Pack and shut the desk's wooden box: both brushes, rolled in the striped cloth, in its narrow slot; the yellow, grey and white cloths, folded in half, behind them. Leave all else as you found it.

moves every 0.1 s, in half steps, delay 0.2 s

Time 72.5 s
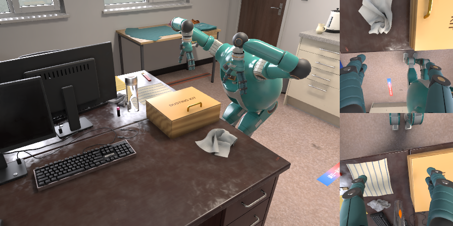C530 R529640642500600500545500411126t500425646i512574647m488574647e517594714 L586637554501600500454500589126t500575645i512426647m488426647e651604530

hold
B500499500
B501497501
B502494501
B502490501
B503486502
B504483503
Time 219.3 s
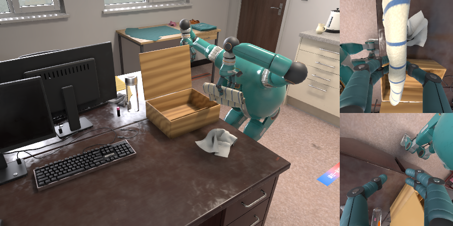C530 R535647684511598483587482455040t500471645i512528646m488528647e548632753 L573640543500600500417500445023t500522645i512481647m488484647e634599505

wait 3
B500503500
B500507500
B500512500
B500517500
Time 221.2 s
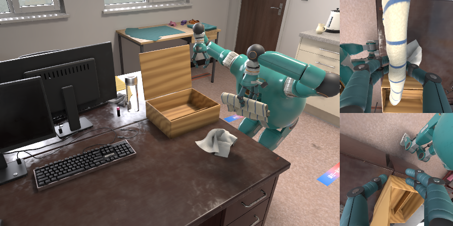C530 R556647653511598484587482454040t500471645i512528646m488528647e569632722 L593640512500600500417500445023t500522645i512481647m488484647e654600474

B500525499
B500521499
B500518500
B500513500
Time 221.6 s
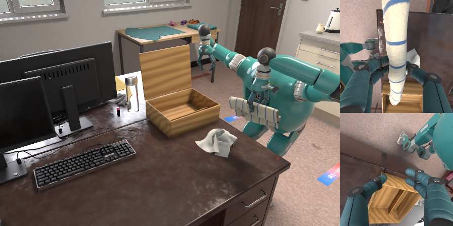C530 R563647642511598484587482454040t500471645i512528646m488528647e576632711 L600640501500600500417500445023t500522645i512481647m488484647e661600463

B500508500
hold
hold
B501501500
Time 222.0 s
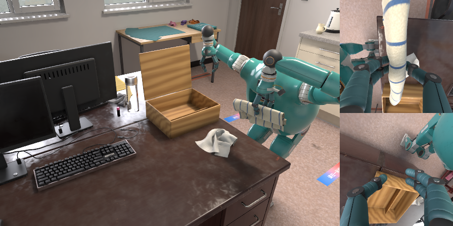C530 R567647637511598484587483454040t500471645i512528646m488528647e580632706 L604640496500600500416500445023t500522645i512481647m488484647e665600458

B502503500
B502504500
B502505500
B503506500
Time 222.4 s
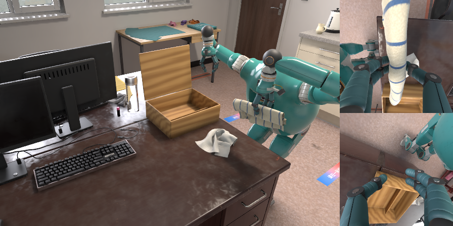C530 R567647637511598483587482454040t500471645i512528646m488528647e580632706 L603640496500600499416500445023t500522645i512481647m488484647e664600457

B503507500
B504507500
R500500500 B504508500
B504508500
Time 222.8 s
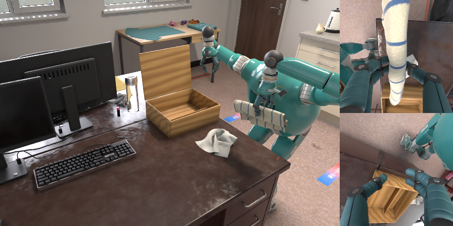C530 R567647634511598483587482454040t500471645i512528646m488528647e580632703 L604640493500600500416500445023t500522645i512481647m488484647e665600455

B504509500
B505509500
B505509500
B505509500
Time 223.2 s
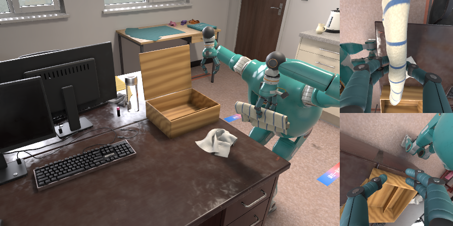C530 R567647630511598483587482454040t500471645i512528646m488528647e581632699 L604640489500600500416500445023t500522645i512481647m488484647e665600451

B505509500
B504509500
B504509500
B504508500
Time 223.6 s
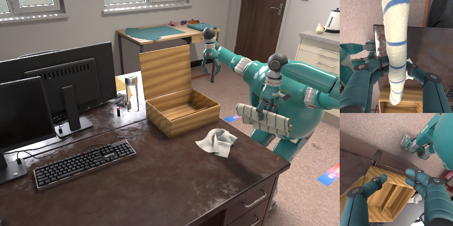C530 R568647625511598483587482454040t500471645i512528646m488528647e581632694 L605640485500600500416500445023t500522645i512481647m488484647e666600446

B504507499
B504507499
B503506500
B502505501
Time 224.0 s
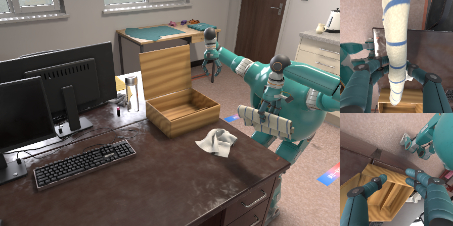C530 R568647621511598484587482454040t500471645i512528646m488528647e582632690 L605640481500600500416500445023t500522645i512481647m488484647e666600442

B502504500
B502503500
B501502500
hold
